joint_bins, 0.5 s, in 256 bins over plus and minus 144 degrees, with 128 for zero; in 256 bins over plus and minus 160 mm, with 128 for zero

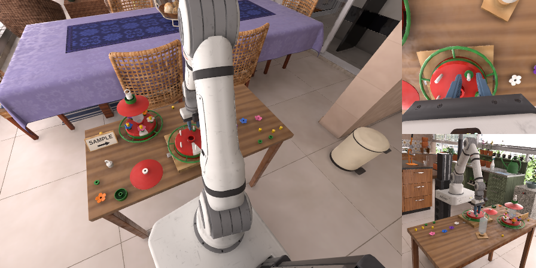R joints 19 29 121 0 30 -13, 481 -144 95, 1 0 -100, -11 -99 0, 32. Torso joints 476. Base. Head -31 52. Camera -12 111 740, 53 -32 -79, -51 -86 0

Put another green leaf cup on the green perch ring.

136 125 130 128 130 120 81 128 128 128 128 128 128
